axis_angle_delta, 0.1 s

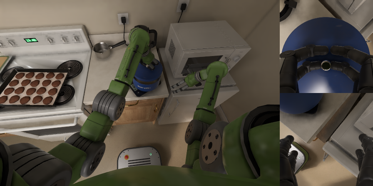R 513 -318 83, 39 32 -87, 64 -76 1, 126, tips 19 -74 147, 18 74 147, -18 74 147, -18 -74 147. L 620 -123 163, 27 -28 -92, -72 -69 0, 2, tips 18 14 127, 18 -4 125, -18 -15 129, -18 15 129. Camera 101 -9 690, 51 -5 -86, -10 -99 0

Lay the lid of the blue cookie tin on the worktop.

right position: 0.0 0.0 0.0; thumb: 0.0 -0.1 0.1; index: 0.0 -0.1 0.0; middle: 0.0 0.0 0.0; ring: 0.0 0.0 0.0
left position: -0.1 0.0 0.0; rotation: 0.31 0.88 -0.35 0.1; gripper: 0.7; thumb: 0.0 0.2 0.1; index: 0.0 -0.2 0.1; middle: 0.0 0.8 -0.4; ring: 0.0 -0.8 -0.4
